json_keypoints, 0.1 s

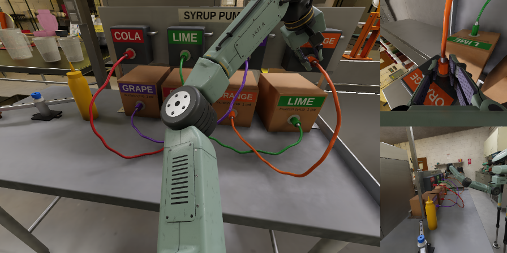R 876 -203 291, 42 -57 -71, -7 76 -65, 24. Camera 242 22 429, 79 20 -57, 25 -97 0
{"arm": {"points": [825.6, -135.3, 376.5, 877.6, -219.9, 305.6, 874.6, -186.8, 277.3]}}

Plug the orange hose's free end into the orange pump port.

{"arm": {"points": [823.3, -134.8, 377.5, 875.7, -225.3, 311.7, 871.7, -180.4, 273.3]}}
